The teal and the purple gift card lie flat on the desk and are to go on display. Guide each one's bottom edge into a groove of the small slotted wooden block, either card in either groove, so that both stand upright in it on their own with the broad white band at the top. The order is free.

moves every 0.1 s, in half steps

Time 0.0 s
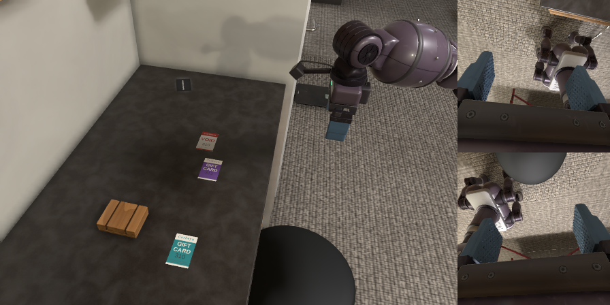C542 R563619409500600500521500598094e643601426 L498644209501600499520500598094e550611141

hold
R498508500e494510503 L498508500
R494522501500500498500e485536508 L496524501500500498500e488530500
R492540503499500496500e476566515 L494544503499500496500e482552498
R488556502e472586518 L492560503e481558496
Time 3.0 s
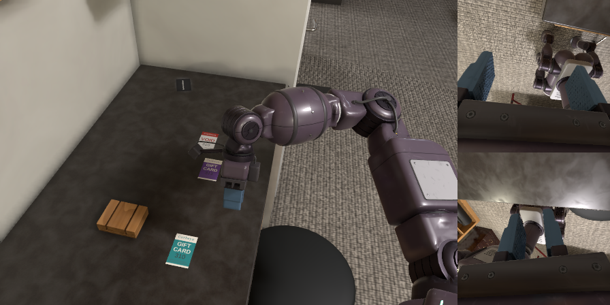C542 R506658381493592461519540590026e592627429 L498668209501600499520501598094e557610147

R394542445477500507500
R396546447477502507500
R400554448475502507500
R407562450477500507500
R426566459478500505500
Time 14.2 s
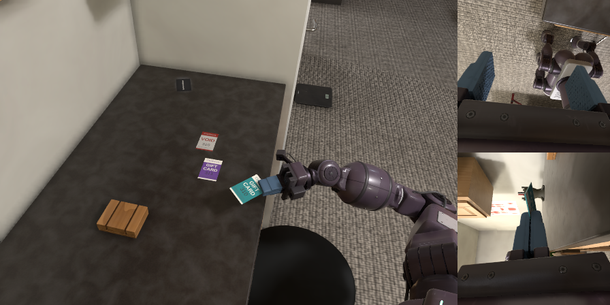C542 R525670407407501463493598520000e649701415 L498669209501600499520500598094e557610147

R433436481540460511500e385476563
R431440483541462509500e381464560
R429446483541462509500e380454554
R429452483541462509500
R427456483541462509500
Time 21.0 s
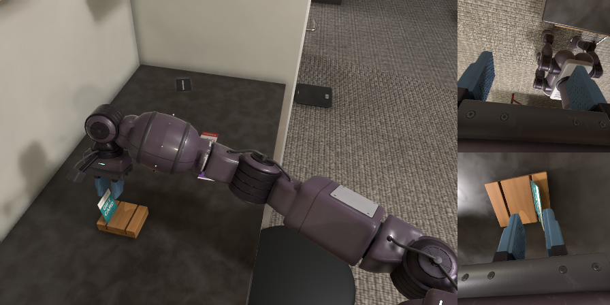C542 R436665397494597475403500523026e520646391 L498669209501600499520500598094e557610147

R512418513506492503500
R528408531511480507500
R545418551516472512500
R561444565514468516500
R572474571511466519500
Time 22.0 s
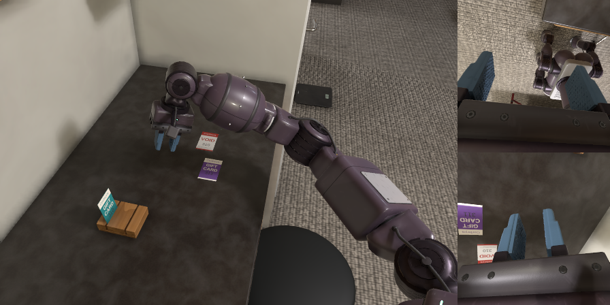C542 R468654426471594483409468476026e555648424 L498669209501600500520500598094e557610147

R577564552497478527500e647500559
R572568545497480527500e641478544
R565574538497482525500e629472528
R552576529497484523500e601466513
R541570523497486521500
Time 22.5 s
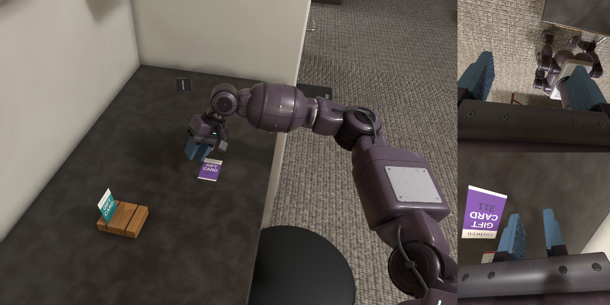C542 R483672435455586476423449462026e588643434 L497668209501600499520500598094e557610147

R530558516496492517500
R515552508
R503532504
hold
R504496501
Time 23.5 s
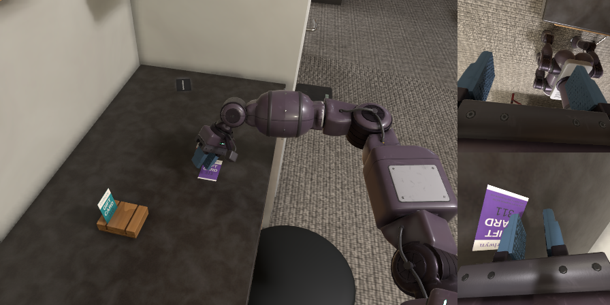C542 R486682438451583473427444461026e594642435 L498668209501600499520500598094e556610147

R497534506
R500526502
R502516500
R500514500
hold
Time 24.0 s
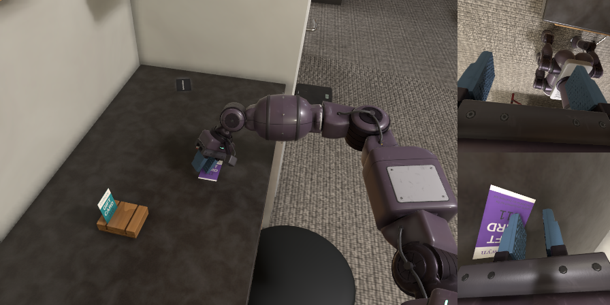C542 R486686439450583473427444461025e594644435 L498669209501600499520500598094e556610146

R500514500
hold
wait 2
R502512502500502500500
R508512503500506500500
R515512504500510498500
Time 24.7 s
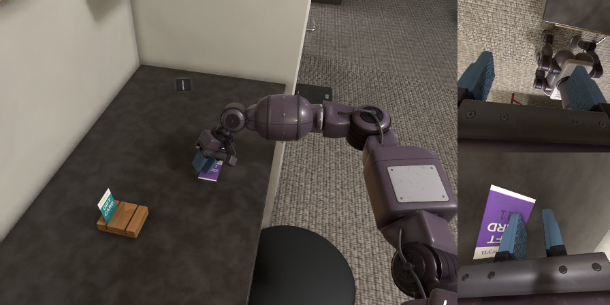C542 R486686439449582474427443462024e595643435 L498669209501600499520500598094e556610146

R521512507500514498500
R527514509500518498500
R532514512500520498500
R536514511499524496500
R538514513499526496500
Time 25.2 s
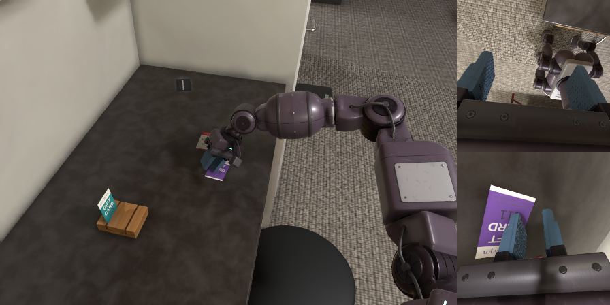C542 R492686441446582483422443474025e601633433 L498669209501600499520500598094e556610146

R538514513500526498500
R538512513500526498500
R542512515500526498500
R540512515500526498500
R540512513500526498500
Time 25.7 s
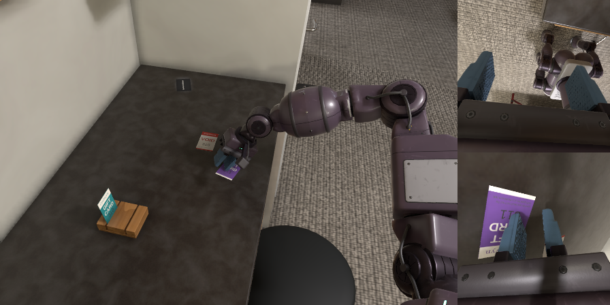C542 R501686444443582496418443492025e607619428 L498669209501600499520500598094e556610147

R540512513498526498500
R540514513498526498500
R542512515500526498500
R542512513499524496500
R542512513499524496500
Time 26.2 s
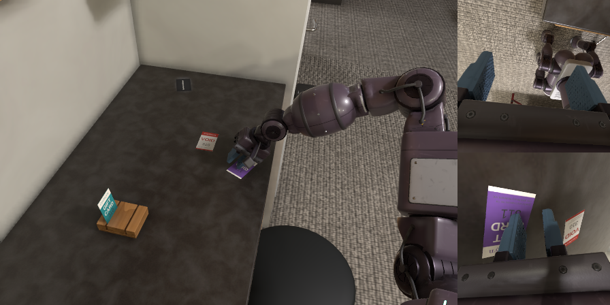C542 R511686447444582508418443511025e610608422 L498669209501600499520500598094e556610147

R542510515500526498500
R542512515500526498500
R542512513498526498500
R542514513498526498500
R544512512500526498500
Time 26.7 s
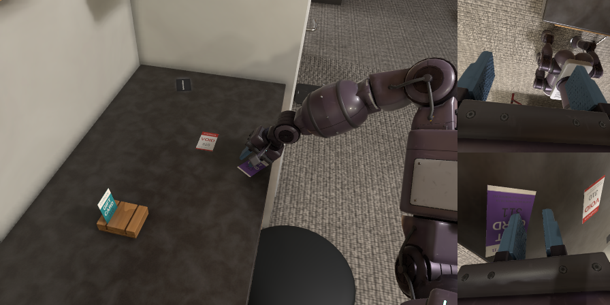C542 R521686450446582520423443529025e610597414 L498669209501600499520500598094e556610147

R542512513499526496500
R538512511499522496500
R532512510498518498500
R525514509498512498500
R517512506500508498500
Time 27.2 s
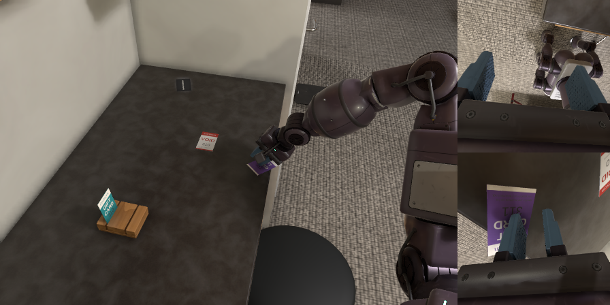C542 R529686452451583528429443542025e607590407 L498669209501600499520500598094e556610147

R509512505
R506512503500504498500
hold
hold
R502494502
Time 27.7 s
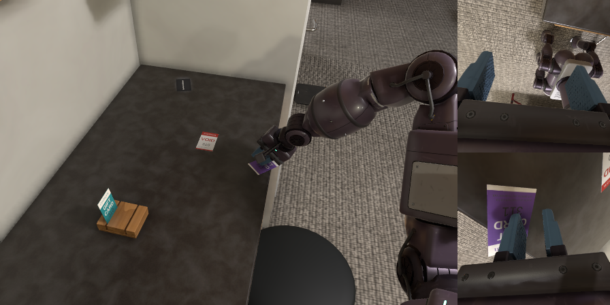C542 R529686452451582530430443543025e605589406 L498669209501600499520500598094e556610147

R504486501500500500500
R516474498500500516500
R529468494502502534500
R539470493506502544500
R544482494508502545500
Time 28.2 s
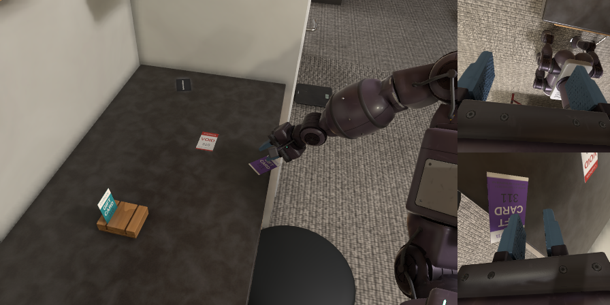C542 R535680452437571531442430542026e618588404 L498668209500600499520500598094e557610147

R544492494508500547500e581528506
R546498494510498549500e576536510
R545502492516496548500e556538515
R543510492520494546500e533536522
R535518493524490543500e517544534
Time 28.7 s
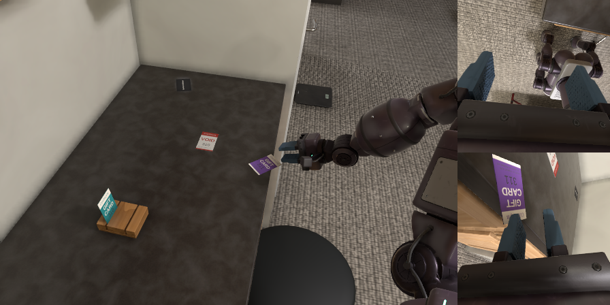C542 R546680450413535535476408531026e634596406 L498668209501600500520500598094e556610147

R530526496525486539500
R520534499530480532500
R508538499532476526500
R498536500527476519500
R492528501519478510500
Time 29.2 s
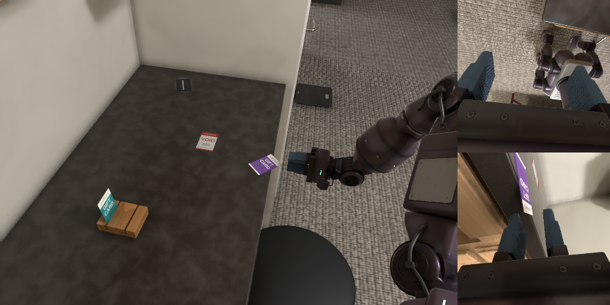C542 R551688450403503523499400505026e629609418 L498669209501600499520500598094e556610147

R494516501513486504500
hold
hold
hold
R488498502
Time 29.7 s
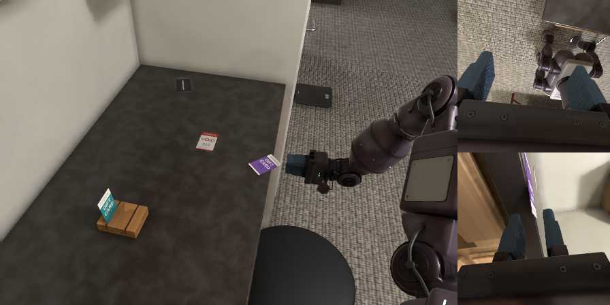C542 R550690450401500517500400500026e627612421 L498669209501600499520500598094e556610147

R476496501
R466498502
R464500505
R470500504
R480500505
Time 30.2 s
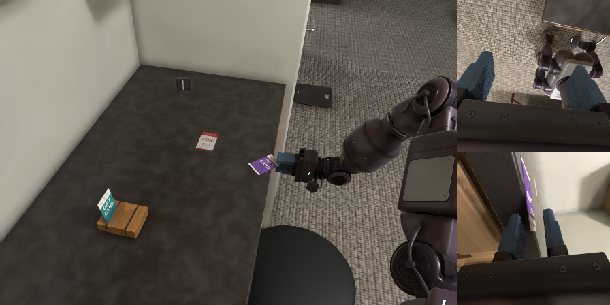C542 R542689450401500517500400500026e625614422 L498669209501600499520500598094e556610146

R490500501
hold
hold
R500500500500500498474
hold
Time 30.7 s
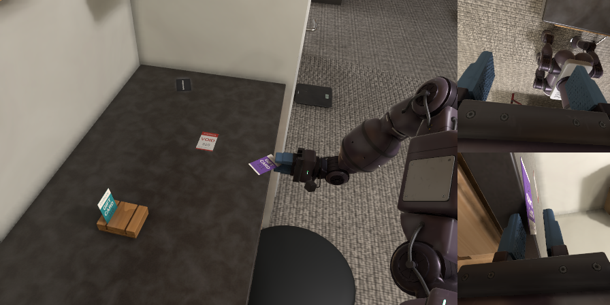C542 R541689451401500517500400500026e625614423 L498669209501600499520500598094e556610146

hold
hold
hold
hold
hold
R500492500
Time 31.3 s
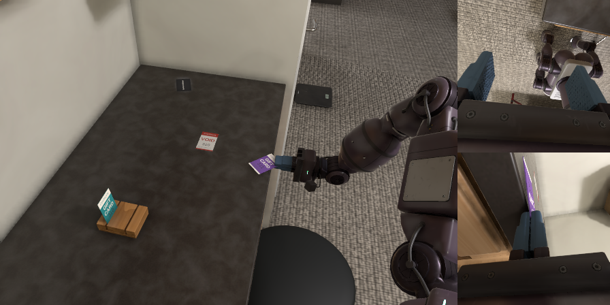C542 R541689451401500517499400500000e625614423 L498669209501600499520500598094e556610146

R500482500
R500468500
R500458500
R500468500
R500488500
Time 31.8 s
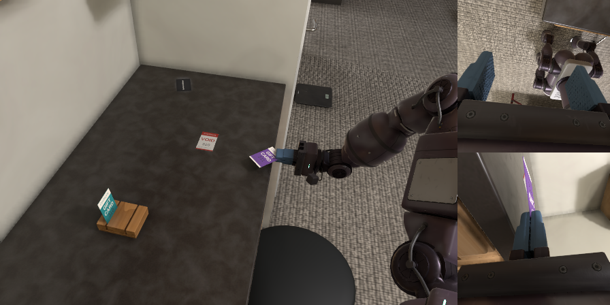C542 R541682451401501517499400500000e629610419 L498669209501600499520500598094e556610146

hold
hold
R489484491508492503500
R476468483517480504500
R458454475527470505500e504500497
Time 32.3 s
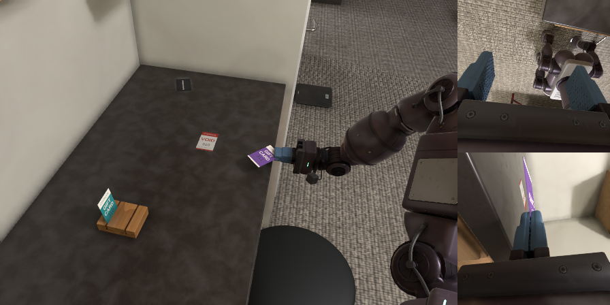C542 R539679449401498511501400494000e629609419 L498669209501600499520500598094e556610146

R447448467533462506500e500502500
R441444461537458507500e493504505
R436446460537458505500
R434450458537458507500
R434454456535458508500
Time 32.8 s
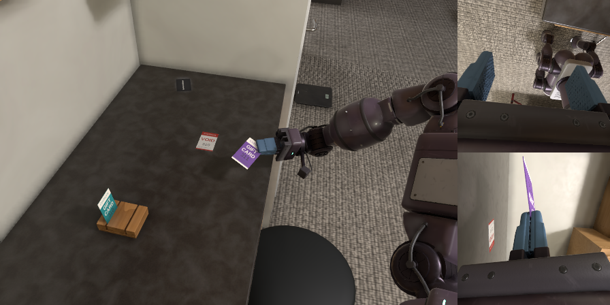C542 R524665440403496475513407465000e626610420 L498669209501600499520500598094e556610147

R432458456535460508500
R432458456538460509500
R432460454538460509500
R430466455538460509500
R428470455538460509500
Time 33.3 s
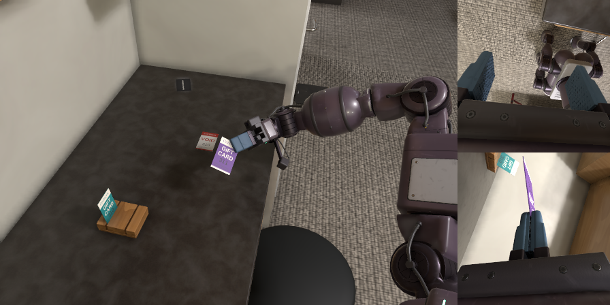C542 R506654428419503442536424446000e616617426 L498669209501600499520500598094e556610147

R428472455538460511500
R428474457538462511500
R428478457540462511500
R428482455540462511500
R426486455540462511500
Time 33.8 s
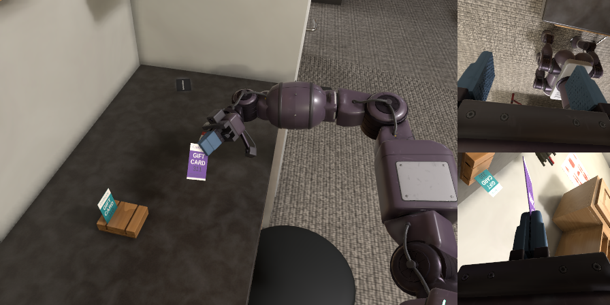C542 R487647416442520421562449441000e598634433 L498669209501600499520500598094e556610147

R426490455540464511500
R426494457542464511500e375546486
R426500457542464511500
R426504457542464511500
R426514459542464511500
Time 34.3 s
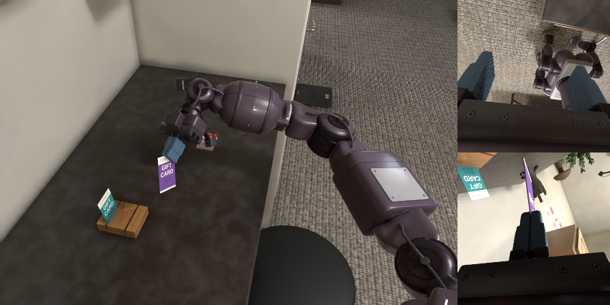C542 R468646405465545418584476451000e567646429 L498669209501600499520501598094e556610146

R426520461542464511500
R433530462542464511500
R439540466542466511500
R450550474533474508500
R463554483525482505500
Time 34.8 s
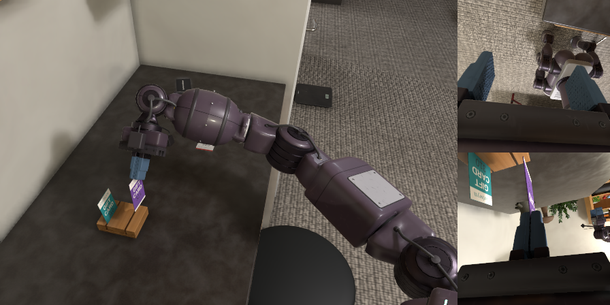C542 R451654396483570431596497474000e541646414 L498669209501600499520501598094e556610146

R481548490
R493534495
R500520500500500502500
hold
hold
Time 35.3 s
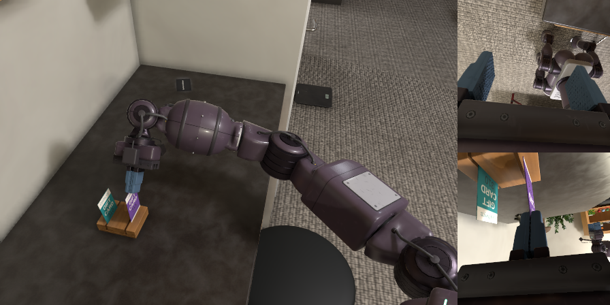C542 R448662395485574434597500477000e539648413 L498669209501600499520500598094e556610146

hold
R500500500
hold
R496502499
R492502499
R488504498
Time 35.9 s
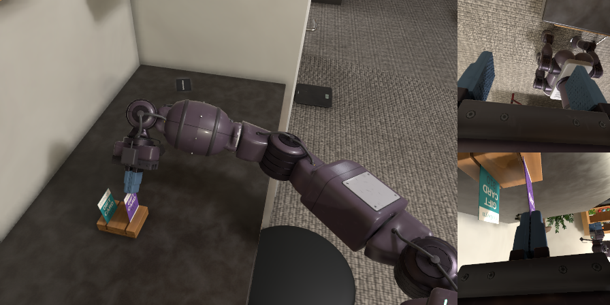C542 R447662395485574434597500477000e538648412 L498669209501600499520500598094e556610146

R487504496
R492506497
R498508500
R500512502
R500512500
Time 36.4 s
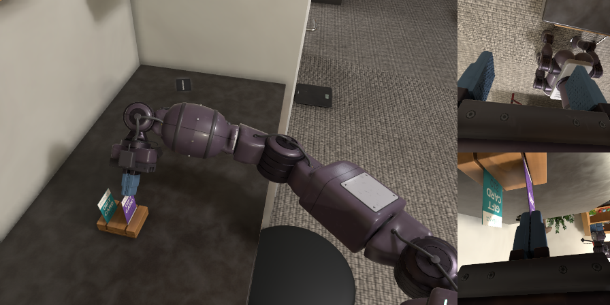C542 R446664394485574434597500477000e537649411 L498669209501600499520500598094e556610146

R500512498
R500512500
R502510502
R500510500
R500512500
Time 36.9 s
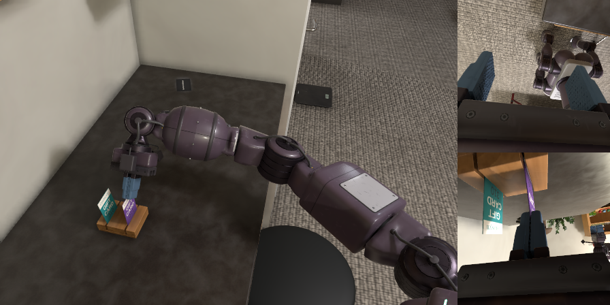C542 R446667394485574434597500477000e537650411 L498669209501600499520500598094e556610146

R500512500
R500512500
R500510500
R500512500
R500500500
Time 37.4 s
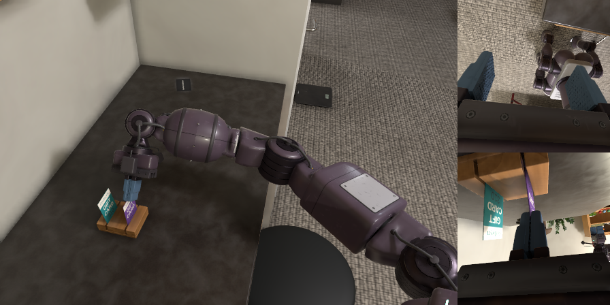C542 R446669394484574434597501477000e537651411 L498669209501600499520500598094e556610146

hold
hold
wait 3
R500500500500500500526
hold
hold
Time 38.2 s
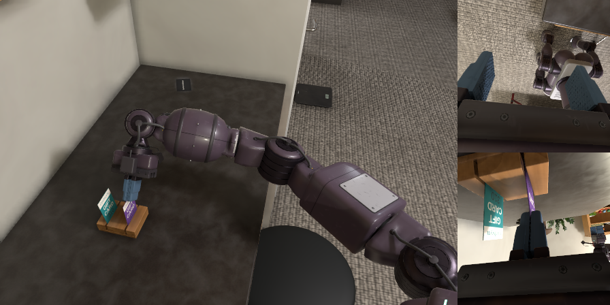C542 R446669394485574434597500477000e537651411 L498669209501600499520500598094e556610146

hold
hold
hold
hold
R500490500
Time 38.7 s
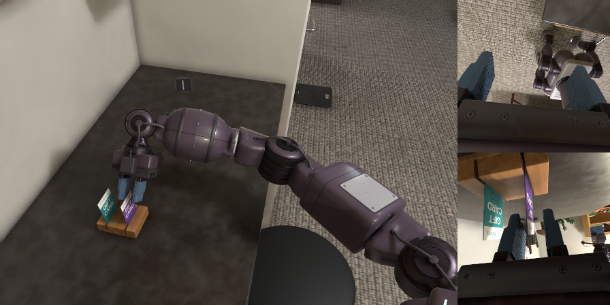C542 R446669394485574434597500477026e537651411 L498669209501600499520500598094e556610146

R500476500
R500456500
R502438500
R509420495
R521410491
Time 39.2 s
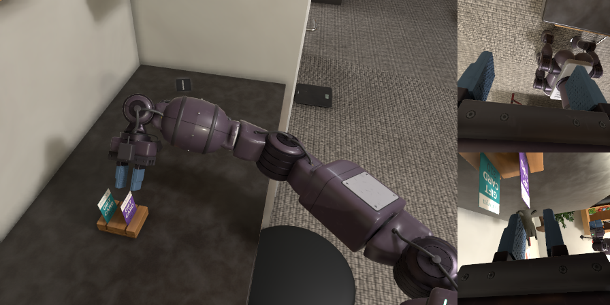C542 R447656394485574434597500477026e536645410 L498669209501600499520500598094e556610146

R542412484
R564426478502500500500
R581446471
R587460469
R579474472
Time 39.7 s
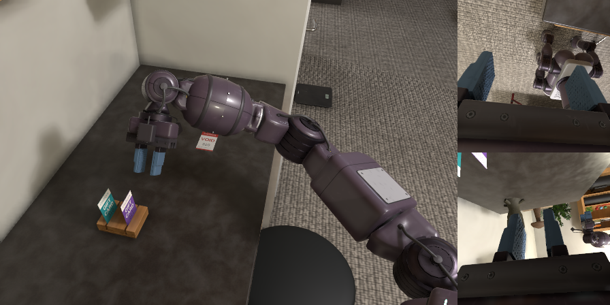C542 R463639388484574435597501477026e550640420 L498669209501600499520500598094e556610146

R562482478
R536494485e530492516
Re515492506
hold
R500500500
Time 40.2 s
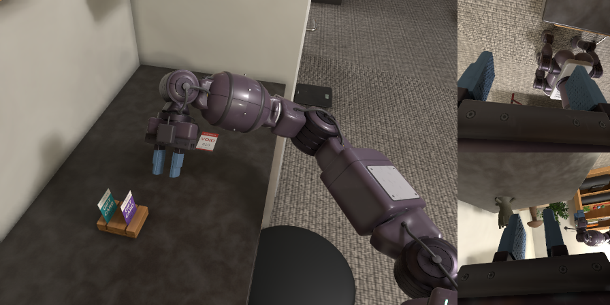C542 R472636384484574435597500477026e557638424 L498669209501600499520500598094e556610146

hold
hold
hold
hold
hold
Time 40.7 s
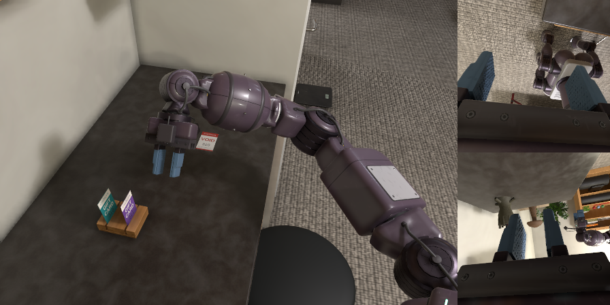C542 R472636384485574435597500477026e557638424 L498669209501600499520500598094e556610146

hold
hold
hold
hold
hold
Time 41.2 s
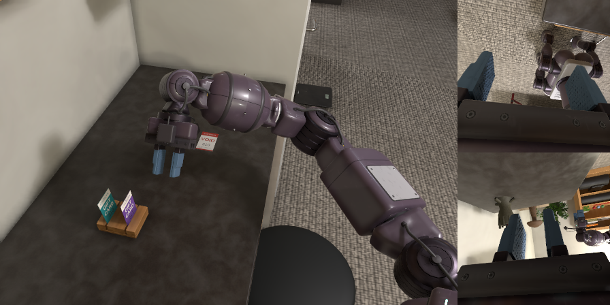C542 R472636384485574435597500477026e557638424 L498669209501600499520500598094e556610146

done
